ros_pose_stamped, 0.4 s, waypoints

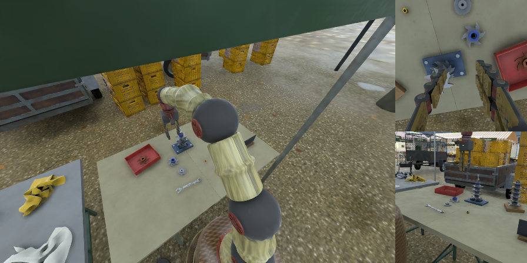R 664 177 242, 1 0 -100, -16 99 0, 50. Base. Camera 56 174 859, 68 -18 -71, -25 -97 0
pose: {position: {x: 0.6641, y: 0.1773, z: 0.2418}, orientation: {x: -0.081, y: 0.997, z: -0.001, w: 0.006}}
gripper: {position: 0.0501}
base: {forward: 0.0000, left: 0.0000, turn_left: 0.000}

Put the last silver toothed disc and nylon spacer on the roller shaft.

pose: {position: {x: 0.6147, y: 0.2117, z: 0.1269}, orientation: {x: -0.085, y: 0.996, z: 0.001, w: 0.003}}
base: {forward: 0.0001, left: 0.0000, turn_left: 0.000}
